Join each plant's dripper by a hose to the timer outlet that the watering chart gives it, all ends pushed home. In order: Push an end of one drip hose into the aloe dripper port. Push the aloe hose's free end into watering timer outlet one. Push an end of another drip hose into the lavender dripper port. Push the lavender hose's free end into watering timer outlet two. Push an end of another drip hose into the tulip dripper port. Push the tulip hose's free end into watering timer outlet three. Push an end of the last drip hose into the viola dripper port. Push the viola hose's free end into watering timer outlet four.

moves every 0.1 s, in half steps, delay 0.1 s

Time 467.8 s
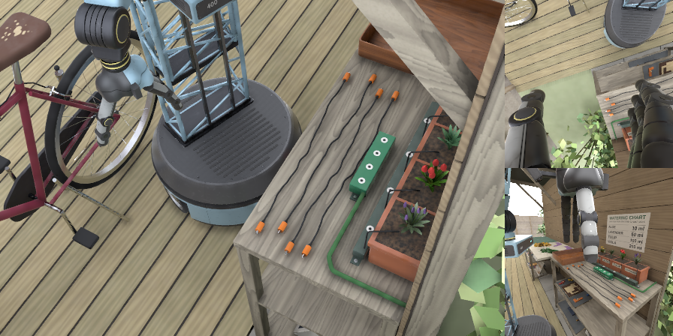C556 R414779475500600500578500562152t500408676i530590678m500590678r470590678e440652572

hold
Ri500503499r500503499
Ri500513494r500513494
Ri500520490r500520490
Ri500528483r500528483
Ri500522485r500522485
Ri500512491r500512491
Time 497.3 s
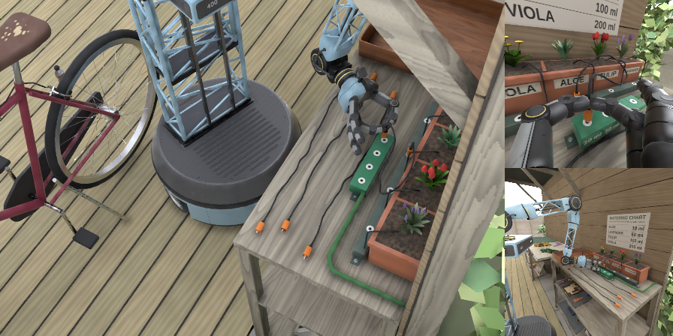C556 R564855514550511414414500450000t500489659i530593677m500509661r470593677e547734563

R502508494
R501506498
Rt500511493i500501500m500484490
Rt500512492m500481488
Rt500514490m500479485
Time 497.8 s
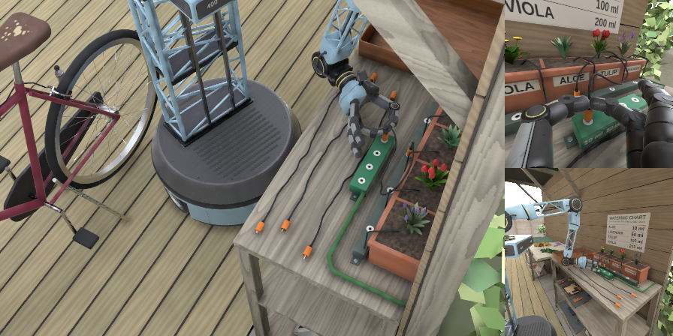C556 R564856514550511414414500449000t500489659i530594676m500509661r470594676e547735562

Rt500516489m500476483
R498504499t500518487m500472480
R495504502t500519486m500471478
R494508504
R495514502
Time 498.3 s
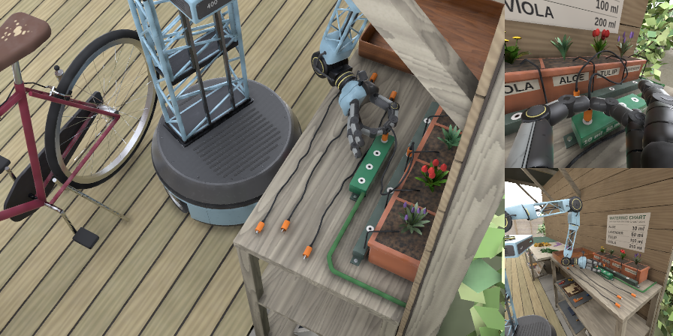C556 R564856514550511414414501449000t500490659i530595676m500509661r470594676e547735562

R497518501
R499522502500500500500
R499522502
hold
hold
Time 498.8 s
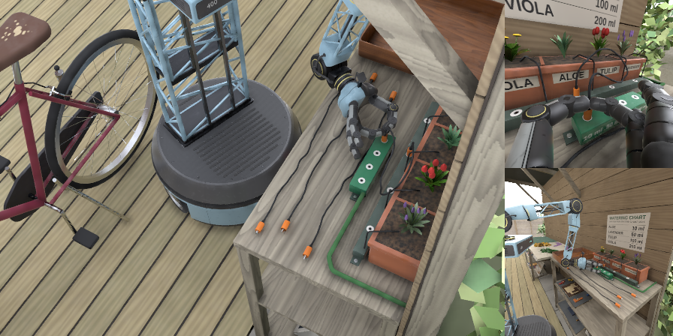C556 R563858514550510414414501449000t500490659i530595676m500509661r470594676e548738562

R498506499
R501500498r500501500
R501498498t500512490i500508496m500480485r500508496
R499498502t500498496i500519489m500497495r500520489
R495492507t500489499i500522486m500510499r500522487
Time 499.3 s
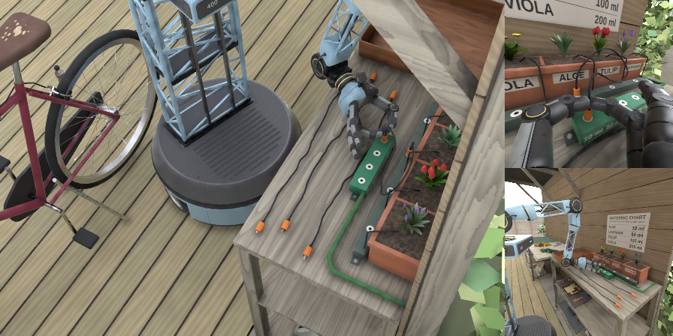C556 R564858514550511414414501449000t500489659i530598675m500509661r470598674e548737562

R492488514t500487501i500519487m500512500r500521486
R490488520t500488501i500513491m500513502r500514489
R484488524t500494500i500508494m500506501e505494513
R467476538t500499499i500505496m500501500e506486518
R448460552501500503500t500501500i500502498r500503497
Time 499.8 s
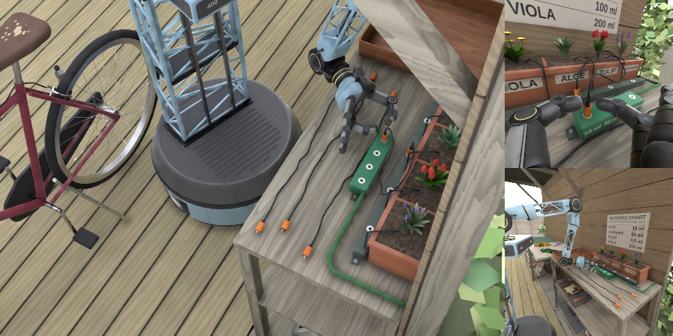C556 R561855518550511414414501449022t500476658i530623658m500522660r470623659e548734564

R438454541503492523500
R439460518507484546500e477400534
R448470500509480558500e473380549
R459478494512480561500e460376549
R468482489512480559500e443372537
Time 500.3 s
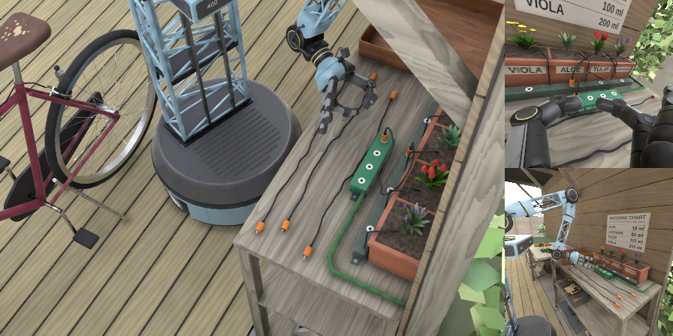C556 R546846525553532422424477439020t500477658i530625657m500521660r470622659e543710573

R469484485515478558500e429372531
R469484485517476559500e420378532
R472484484518476557500e420388532
R473486482516476554500
R474488479517474553500
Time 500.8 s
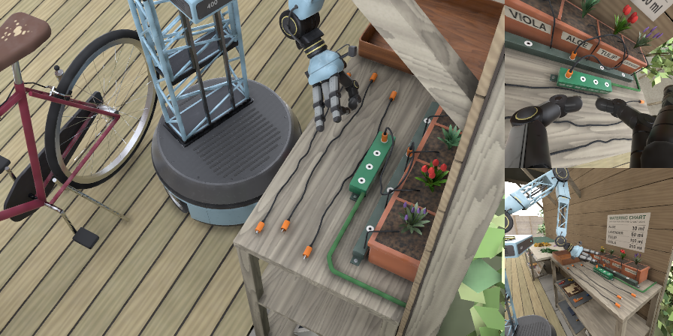C556 R538843522543566438458454422020t500477658i530625657m500521660r470622659e525682581

R473490476520474551500
R469490474520472551500
R467490469521468554500
R464492466523466555500
R462492461521466550500
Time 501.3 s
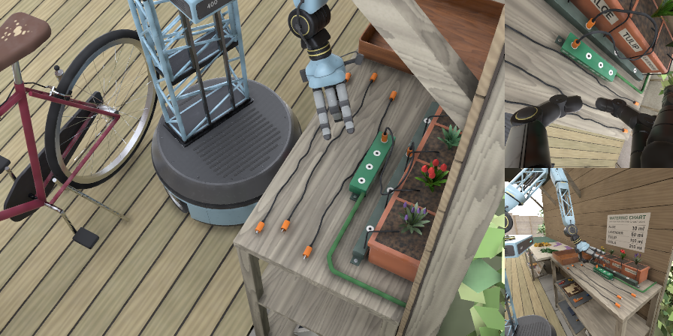C556 R530841516520589460503458409020t500477658i530625657m500521660r470622659e509670580

R463494459518468544500
R464496457516466539500e456500439
R458500450517460537500e458510433
R449504440518456535500
R442506431513452531500
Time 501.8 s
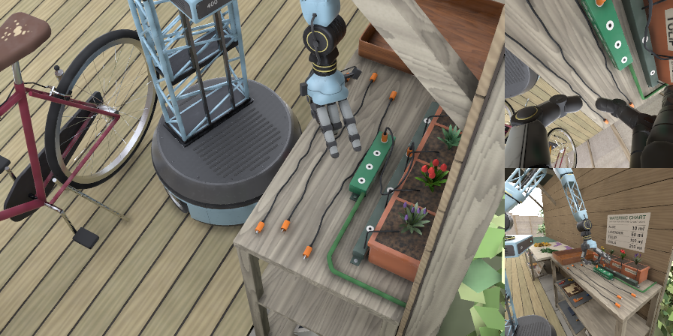C556 R519840505495597477546481413020t500477658i530625657m500521660r470622659e497670565

R437508422507450525500
R433514416500452515500
R430520408492456508500
R431528405488464502500
R438534403488472497500
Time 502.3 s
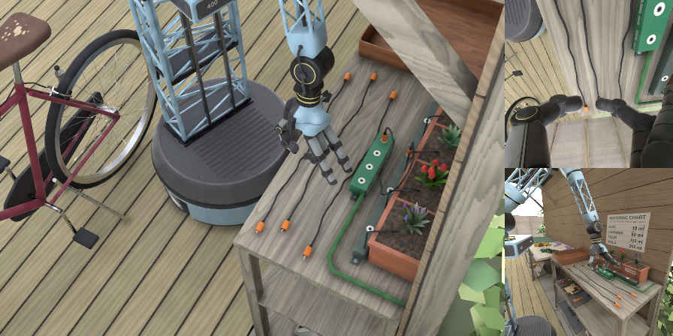C556 R501844483489596475580493440020t500477658i530625657m500521660r470622659e489676549

R444544399489482495500
R454556403493490497500
R472568415
R491570433
R504558458
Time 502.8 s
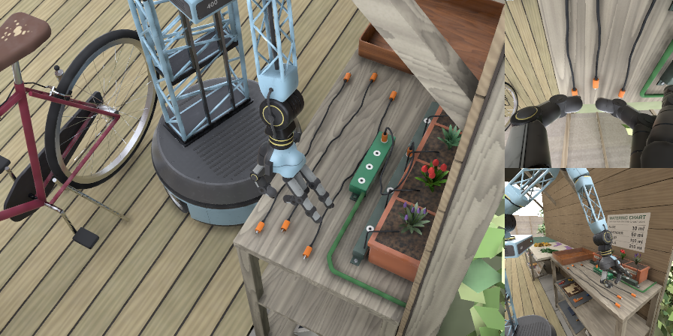C556 R490858459494595469586490451020t500477658i530625657m500521660r470622659e483691531

R512538481
R510516496
R504504500
hold
hold
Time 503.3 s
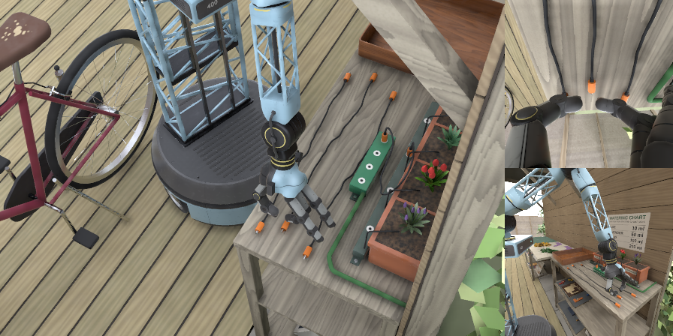C556 R491865455494595468586489451020t500477658i530625657m500521660r470622659e486696528

R508506508498498499500
R515514515498494499500
R524534521498488499500
R525550519498484499500
R518550514
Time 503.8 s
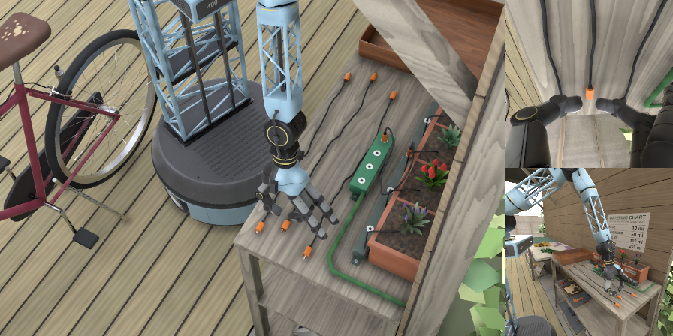C556 R495870458497594467589488456020t500477658i530625657m500521660r470622659e494701529

R508534506498496499500t500501500m500498500r500502498
R504516502t500505500m500495500
Rt500503501
Rt500503501m500495500r500503497
Rt500502501m500495500
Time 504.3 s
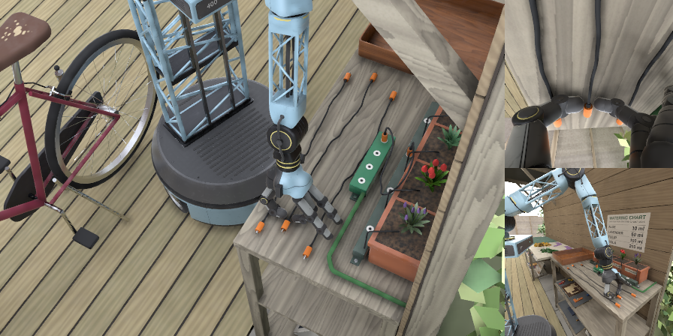C556 R496875459498594466590487459012t500481657i530625657m500517660r470621660e498704529

Rm500495500
Rt500502501m500495500
Rt500502501m500495500
Rt500503502m500495500
Rm500495500
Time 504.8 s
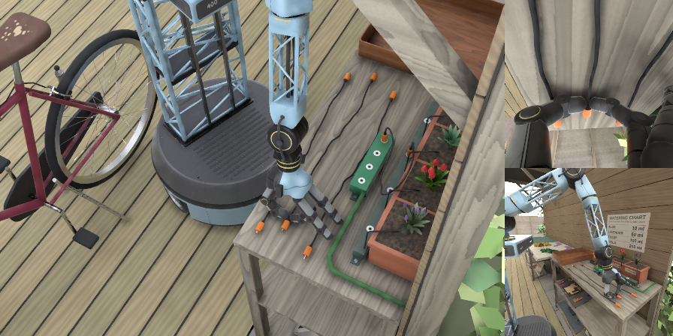C556 R496875459498594466590487459002t500484656i530625657m500510660r470621660e498704529

Rt500498502m500495500
Rt500502499i500499501m500494496r500503497
Rt500509495i500494505m500483489r500500499
Rt500516491i500493506m500475481r500497503
Rt500518490i500492506m500473479r500494505
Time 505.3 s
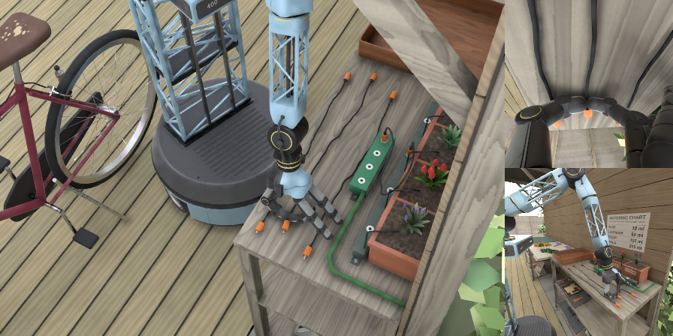C556 R496875459498594466590487459000t500485656i530622659m500506660r470618662e498704529

Ri500492506r500494505
Ri500492506m500473480r500493505
R503504499i500492505
R503490499i500492505m500473479r500496503
R504470500t500518489i500492505r500495503
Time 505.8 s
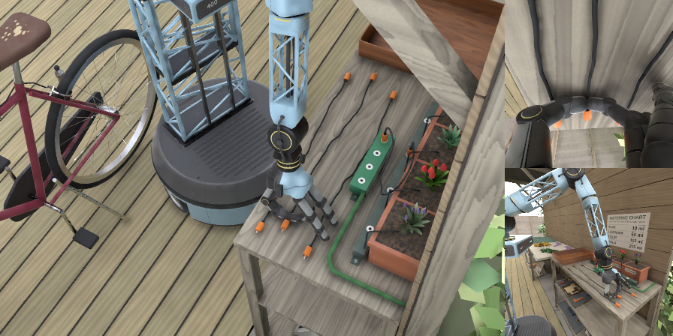C556 R496875459498594466590487459000t500486657i530610668m500506660r470610669e498704529

R513438501497504497500t500517490i500492505m500474480
R523412501493508491500t500514492i500492505m500478484
R539412501487518475500t500511494i500491504m500482488r500494503
R545424501478528459500t500510495i500492504m500484490
R548442500475532444500t500512493m500481487e528476542
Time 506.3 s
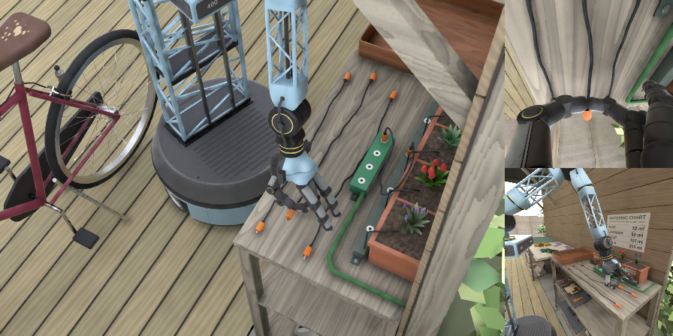C556 R503858459506591459584473452000t500486658i530597675m500506661r470603673e497690540

R548456500477530436500t500514492i500497501m500478485r500496502e504488512
R540468497484528429500t500516490i500499500m500475481e464500477
R539474494489524426500t500517489m500473479e442510452
R541480495497520423500t500519487m500471476e437526437
R541486495502518421500i500501500r500499500
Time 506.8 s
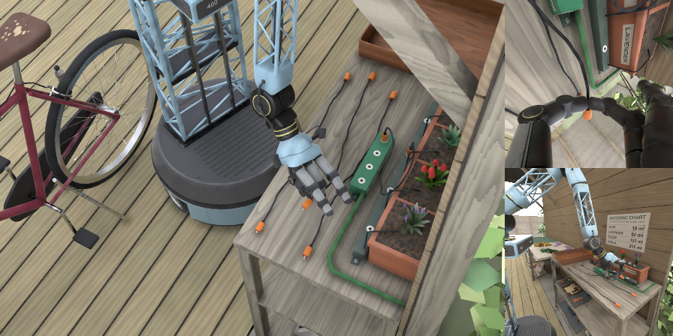C556 R515847458541569441538428442000t500487658i530594677m500506661r470598675e490690535

R539494494509516421500
R537496494513516421500r500499500
R540498493517518423500r500497501
R542502493521518424500
R542504492525518424500
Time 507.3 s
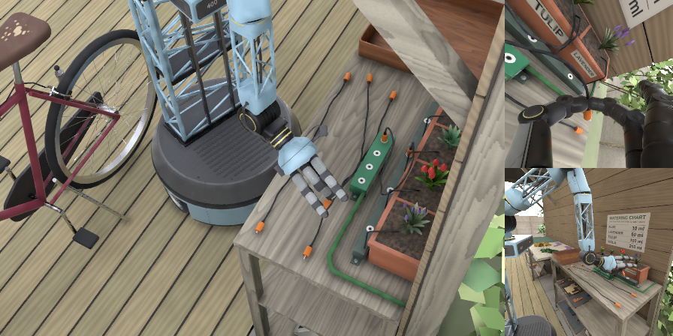C556 R527844456567538436476430433000t500487658i530595677m500506661r470595676e472705517

R543508490529520425500e446586441
R547512487532522429500
R552518485534522434500
R556528475529520445500
R561536469523516460500
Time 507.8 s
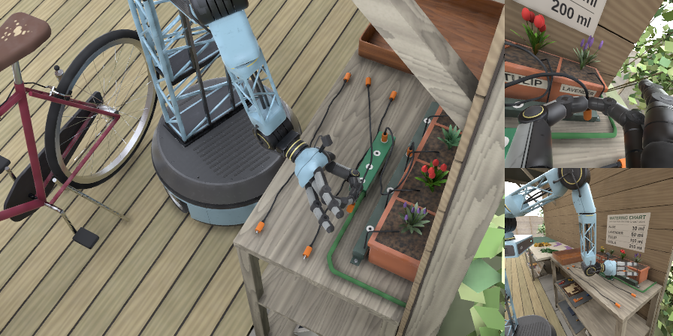C556 R539846452569514429432479430000t500487658i530595677m500506661r470594676e462727504

R550538473514510477500
R532530481
R513518490t500518488
Rm500471478
R500502500t500514491i500497501m500476483r500497501
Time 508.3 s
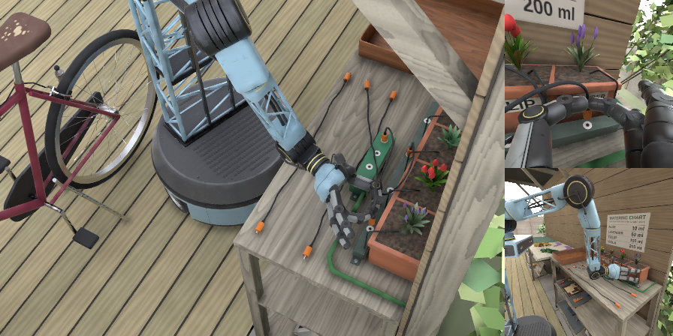C556 R548853447566510426426494433000t500487658i530595677m500506661r470594676e463737502

Rt500511493i500495502m500481487r500494502
Rt500509495i500496501m500484490r500496501
R497510501i500499500r500501500
R495518502i500502499
R496520498i500503499m500483489r500503499
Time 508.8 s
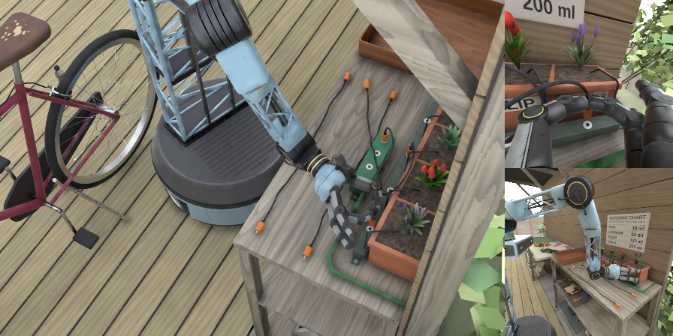C556 R548855447566511426426494433000t500487658i530590678m500507662r470591677e463738501

R502514494i500503499r500502499
R504510495
R503508497
R500506500
Rt500512493m500481487
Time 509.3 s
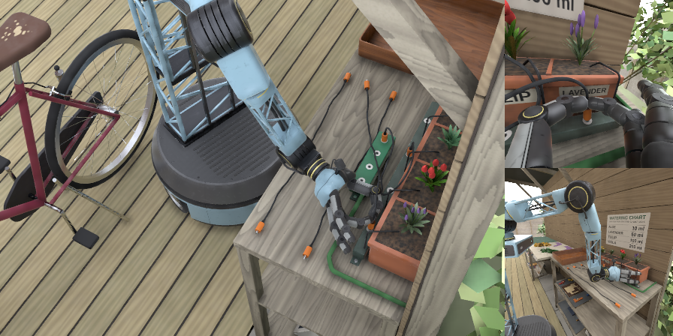C556 R548857446566510426426494433000t500487659i530593677m500507662r470594676e464741501

Rt500513491i500501499m500478484
Rt500515490m500475482
Rt500517488m500472478
R496504498t500519487m500470476
R493508497
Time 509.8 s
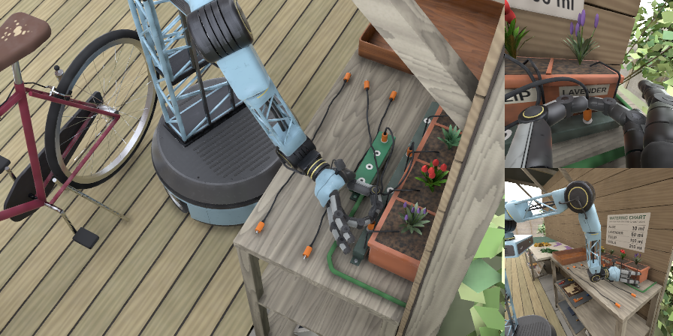C556 R548858446566510426426494433000t500487658i530594676m500506662r470594676e464741501

R491512496
R494518498499498502500
R496522498
R496524500
R496522500
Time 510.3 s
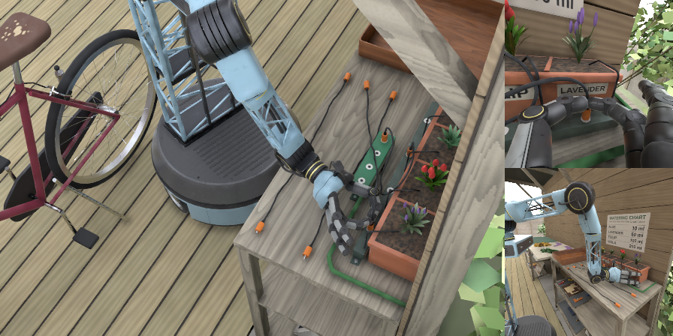C556 R547859446567510426427494432000t500487659i530594676m500506662r470594676e463743500

hold
hold
R498508499
R500500500502502501500r500501500
R500498500t500513490i500508497m500479483r500508496
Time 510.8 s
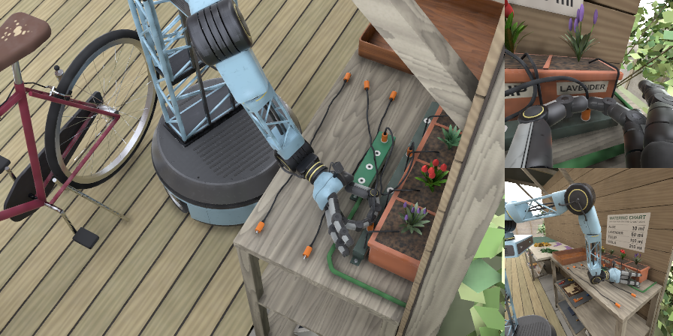C556 R547859446567510426427494432000t500487659i530594676m500506662r470594676e463743500

R500496500t500500496i500516491m500498493r500517491
R493492506t500492499i500522487m500513498r500522487
R488488512t500490500m500515499r500520487
R485488515t500490501i500513491m500515501r500515488
R486490518t500495501i500510492m500507501
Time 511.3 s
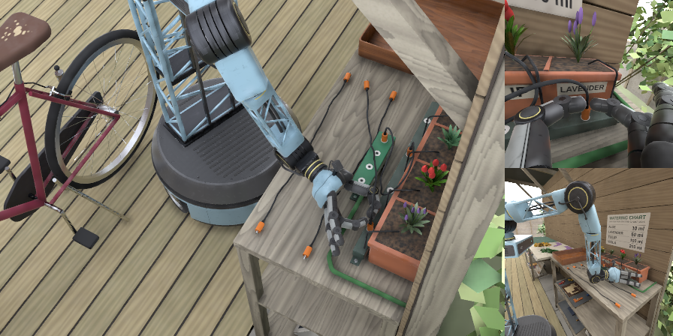C556 R546858447566510426426494433014t500480657i530616664m500518660r470619662e462740501

R472480541m500501500
R457466569502500501500e484454508
R453458587517502501500t500501500e478428517
R463460589534506501500
R477466577550508504500
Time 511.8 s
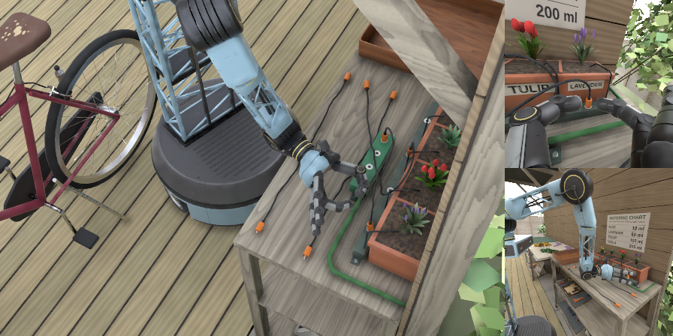C556 R537851462565517426425499434021t500477658i530625657m500521660r470624657e457726504

R487474562561510504500
R494478552565510505500
R496482546564508507500
R497482544563506511500
R500484543561506510500
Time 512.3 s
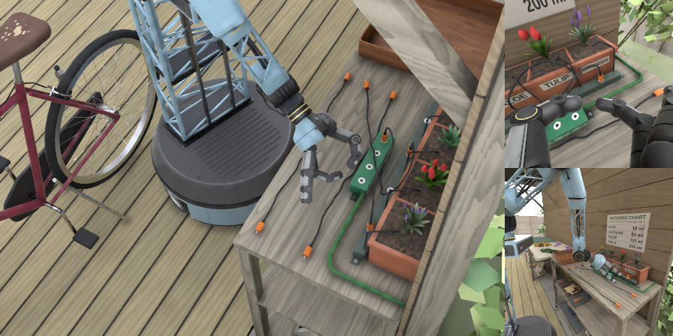C556 R534846478558555440419528448020t500477658i530625657m500521660r470624657e449697517

R500486541560506512500
R500488541560506512500
R502486542559504514500
R503488545559504516500
R504490547559504516500
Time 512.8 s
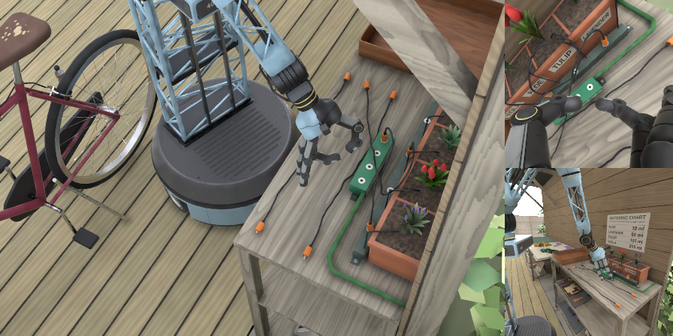C556 R533843490548584474413541472020t500477658i530625657m500521660r470624657e447683528

R505492550560504518500
R507492557561502521500e544496509
R513490568562502523500
R514494581558504528500
R518496594553504533500
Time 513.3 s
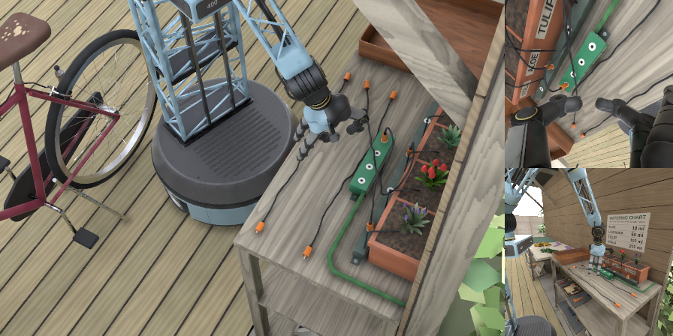C556 R535841506532593519406534497020t500477658i530625657m500521660r470625657e459682531

R524500605544506535500
R527504613530510536500e595504526
R529506614515512537500e591496537
R530510610504512532500e583490545
R531514604497512527500e581486555
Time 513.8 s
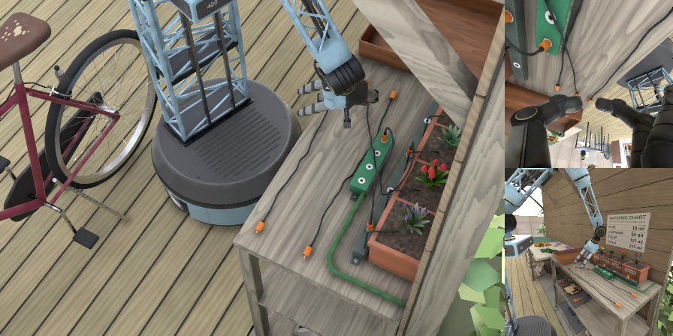C556 R540842535508590543401503512020t500477658i530625657m500521660r470625657e482682538

R530518599491512522500e582486564
R531522597488510519500e580488568
R539532600488508512500e581500560
R545546601492506508500e582516547
R549562585e581538525
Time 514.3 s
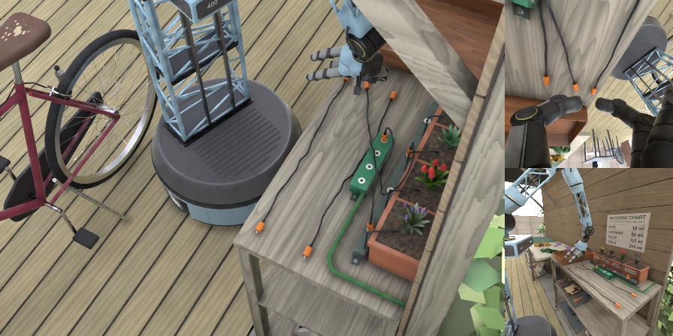C556 R549849561496593535403488522020t500477658i530625657m500521660r470625657e503682553

R548572561497500501500e579554513
R537562531e559548505
R522544509
R510520498
R502508496
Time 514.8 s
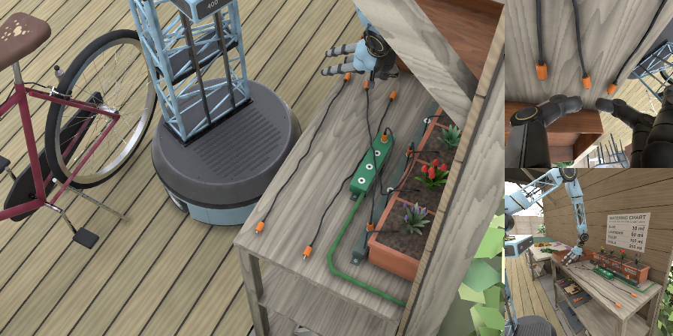C556 R558863572495594534404487523020t500477658i530625657m500521660r470625657e516692554

hold
hold
R498506488500496500500
R496516479500490500500
R493536469500480500500
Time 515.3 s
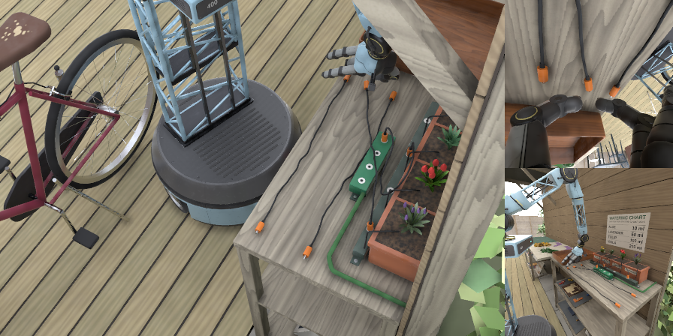C556 R558865570495594534403487521020t500477658i530625657m500521660r470625657e517694553

R491552468498472499500
R494550478498480499500
R495536491t500501500m500499500
R496518498t500504500m500495500
R498508499
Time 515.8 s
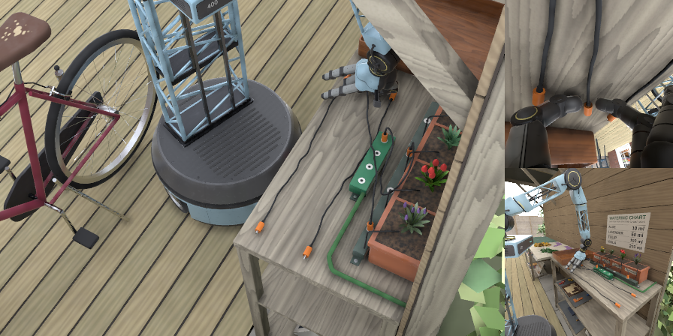C556 R557875565491594532401488507019t500478657i530625657m500520660r470625657e521702549

Rt500503501m500495500
Rt500502501m500495500
Rm500495500
Rt500502501m500495500
Rt500502501m500495500
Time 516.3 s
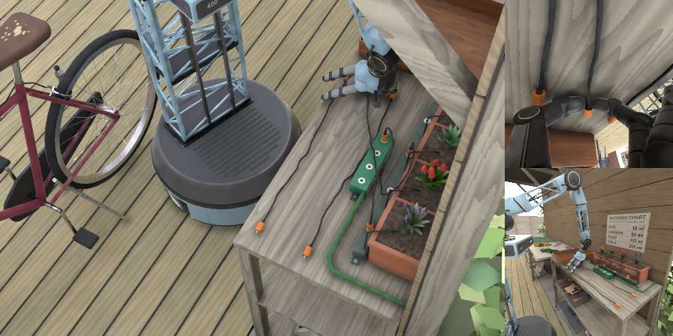C556 R557875565491594532401488507007t500482656i530625657m500512660r470625657e521702549

Rt500503502m500495500
Rt500503502m500496500
Rt500503502m500495500
Rt500501500i500499501m500495497r500499501
Rt500508496i500494505m500484490r500497503
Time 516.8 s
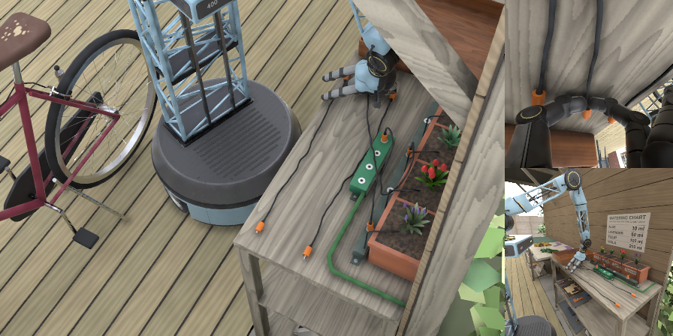C556 R557875564491594532401488507000t500485657i530625657m500508661r470625657e521702549

Rt500515491i500493506m500474481r500494505
Rt500517490i500492506m500472478r500492506
Ri500492506m500473479r500492506
Rt500516491i500492506m500475482r500492506
Rt500513493i500492505m500478485r500492505
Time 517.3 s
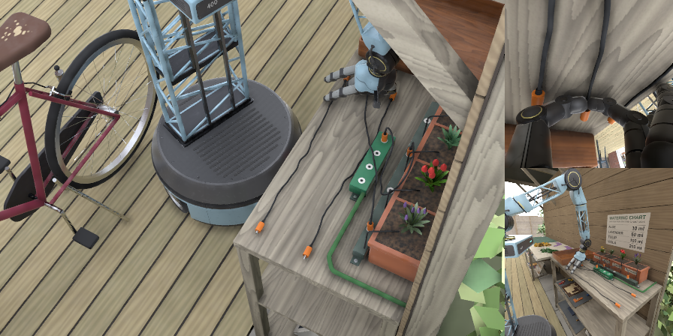C556 R557875564491594532401488507000t500486656i530615665m500506659r470616664e521702549

Rt500511494i500492505m500481487r500492505
R497504501t500509496i500492505m500484490r500493504
Rt500508497m500486492r500497503
Rt500508496i500496503m500486491
Rt500509496i500497502m500485490
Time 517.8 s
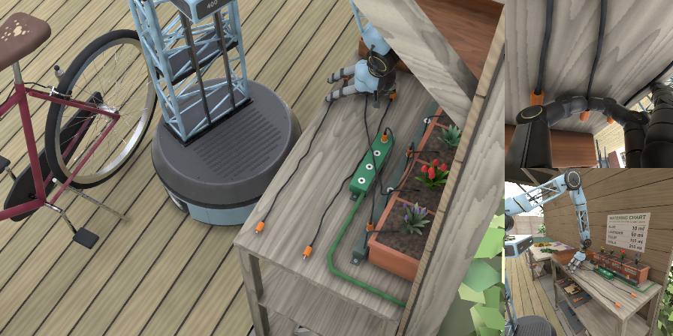C556 R556875564490594532401487507000t500486657i530610668m500506660r470607670e521702549

R500502500m500484489
R500488500t500510495m500483489
R503466499
R507432494501498498500t500507497m500487492r500500499e467450512
R511402485t500505498m500490494e455430520
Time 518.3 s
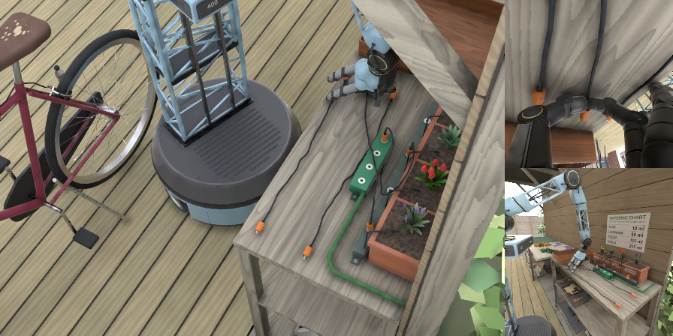C556 R557870564490594532401487507000t500487657i530607670m500506661r470606671e518697551

R516384472496496494500t500503499i500501500m500494497r500502499e445416534
R523376466491494490500i500503498m500493496r500505498e439410544
R525378461485490483500t500504498i500504497m500492495r500505497e434410551
R526382452479486478500m500491495e430414553
R526388448472482473500t500505497i500503498m500490494r500503498
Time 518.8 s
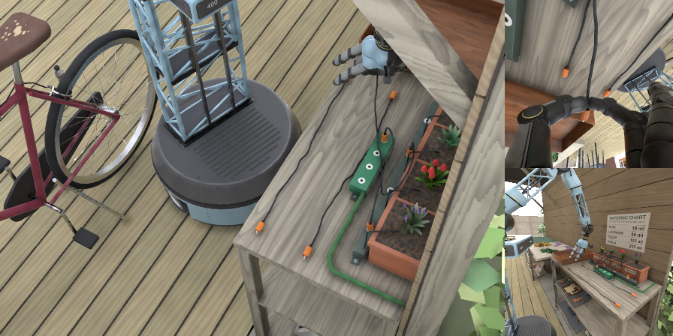C556 R562840556498597523400498501000t500486658i530610668m500507661r470611668e502674563

R525394445467478469500t500506497r500501499
R524404443463476465500m500489493
R521414439460474462500m500488493r500499500
R516424440456472460500t500507496i500499501m500487492
R513434438452470459500
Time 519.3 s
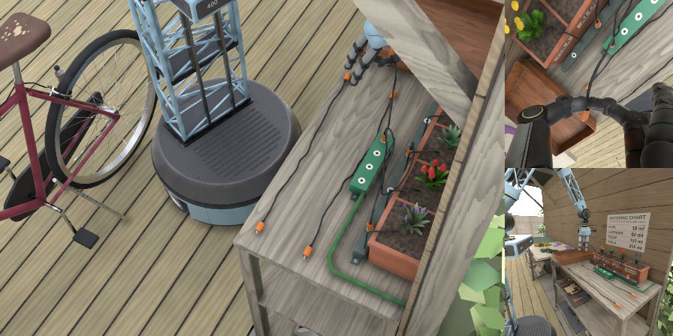C556 R569815540526596494406524476000t500486658i530612667m500506661r470611667e483657577

R506450440450470460500t500509495i500498501m500486491r500499501
R500464442450472460500m500485491
R496476446453472463500i500498501m500485490r500498502e485502485
R492488451454472466500t500510494m500484489r500498501
R490498455455472468500t500511494i500499501m500483489r500498501
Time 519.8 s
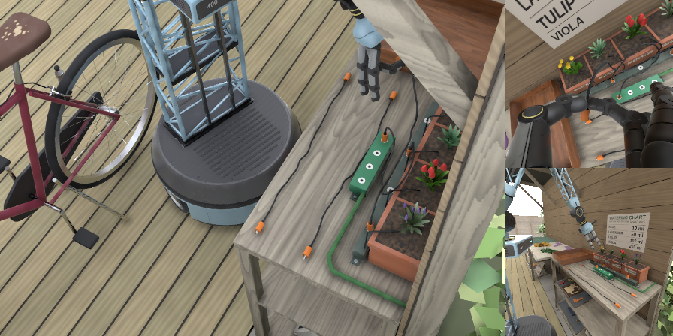C556 R571803524561573469428535440000t500486658i530610668m500506661r470611668e475655575

R485510453454472470500i500498501m500483488r500498501
R480520453454470470500t500511493m500482488r500498501
R474532457457470474500t500512493i500498501m500481487e529572393
R472546463460470477500i500498501m500480487r500498502e532582390
R469554465463470480500t500513492m500480486r500498501e526594385
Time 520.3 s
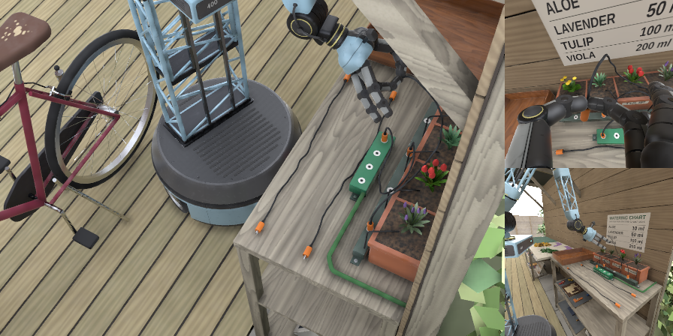C556 R567806513584542466455518412000t500486658i530607669m500506661r470607670e481669553

R467566469468470483500i500498502m500479486r500497502e516602383
R464574472471470486500i500498502m500478485
R465584479475472487500t500514491i500497502m500478484r500498501
R470594483480474492500t500515491m500477484r500498501
R472602484483476493500t500515490m500477483r500498501
